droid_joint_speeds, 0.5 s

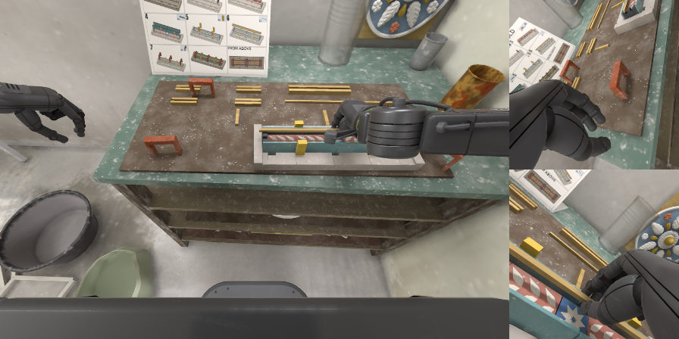R joints 112 61 -120 138 33 -72 97, 483 -197 819, 28 0 -96, 96 -8 28, 2, tips 12 32 104, 20 45 106, 6 47 105, -9 35 47, -18 35 42. L joints 127 94 -111 116 109 -71 -23, 409 359 881, 0 0 -100, -70 71 0, 15, tips 12 -25 105, 20 -53 106, 5 -53 105, -9 -34 55, -18 -33 50. Torso joints 526. Base. Head 0 56. Camera 123 1 1184, 56 0 -83, 0 -100 0

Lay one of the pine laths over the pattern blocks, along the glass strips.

[0.00, 0.00, 0.01, -0.03, 0.11, 0.04, -0.06, 1.00, 0.000, 0.000, 0.000, 0.000, 0.000, 0.000, 0.000, -0.002, -0.001, 0.000, 0.000, 0.000, 0.000, 0.000, 0.000, 0.00, 0.00, 0.00, 0.00, 0.00, 0.00, 0.00, 0.81, 0.000, 0.000, 0.000, 0.000, 0.000, 0.000, 0.000, 0.000, 0.000, 0.000, 0.000, 0.000, 0.000, 0.000, 0.000, 0.000, 0.000, 0.000, 0.000, 0.00, 0.00]
